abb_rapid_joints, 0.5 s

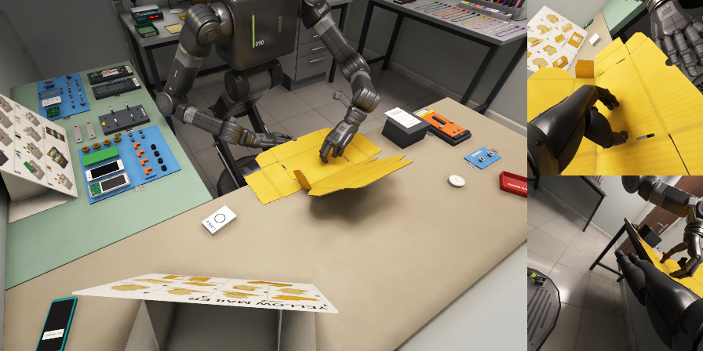R joints -19 27 -10 118 68 -60 -65, 252 -113 730, 10 29 -95, 30 90 30, 28, tips 55 104 74, 27 144 97, 5 150 106, -18 145 98, -40 123 85. L joints 48 18 -52 82 70 -72 -42, 465 -3 817, 0 0 -100, -6 100 0, 52, tips 15 -13 124, 23 -80 125, 6 -81 125, -10 -40 66, -22 -39 60. Torso joints 301. Base. Camera 948 -649 1524, -56 40 -73, 58 81 -1
T_ROB_R: MoveAbsJ [-19.1,26.5,-9.9,117.7,68.1,-60.0,-64.7], vmax, fine, tool0;
T_ROB_R: g_MoveTo 27.5;
T_ROB_R: Set_thumb [55.2,104.3,74.1];
T_ROB_R: Set_index [27.0,143.6,96.7];
T_ROB_R: Set_middle [4.6,150.0,106.4];
T_ROB_R: Set_ring [-17.8,144.5,97.6];
T_ROB_R: Set_little [-39.5,122.6,85.3];
T_ROB_L: MoveAbsJ [48.1,17.8,-52.4,82.3,69.7,-72.2,-42.1], vmax, fine, tool0;
T_ROB_L: g_MoveTo 52.3;
T_ROB_L: Set_thumb [15.4,-13.0,124.4];
T_ROB_L: Set_index [23.3,-80.0,125.3];
T_ROB_L: Set_middle [6.1,-80.6,125.1];
T_ROB_L: Set_ring [-10.2,-40.1,65.8];
T_ROB_L: Set_little [-21.7,-38.8,60.0];
Set_torso [301.3];
Set_base [0.0,0.0,0.0];

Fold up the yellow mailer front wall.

T_ROB_R: MoveAbsJ [-13.3,28.0,-7.7,124.2,67.8,-67.0,-54.2], vmax, fine, tool0;
T_ROB_R: Set_thumb [55.2,104.7,74.3];
T_ROB_R: Set_index [26.5,142.9,97.0];
T_ROB_R: Set_middle [4.6,153.2,102.1];
T_ROB_R: Set_ring [-17.8,145.0,97.2];
T_ROB_R: Set_little [-39.7,122.7,85.0];
T_ROB_L: MoveAbsJ [47.5,17.5,-53.2,80.9,68.8,-71.8,-42.6], vmax, fine, tool0;
T_ROB_L: g_MoveTo 54.8;
T_ROB_L: Set_thumb [13.6,-15.1,124.4];
T_ROB_L: Set_index [22.8,-86.1,125.6];
T_ROB_L: Set_middle [6.3,-84.4,126.9];
T_ROB_L: Set_ring [-10.3,-40.2,65.8];
T_ROB_L: Set_little [-21.4,-38.8,59.8];
Set_base [-0.1,0.0,0.0];
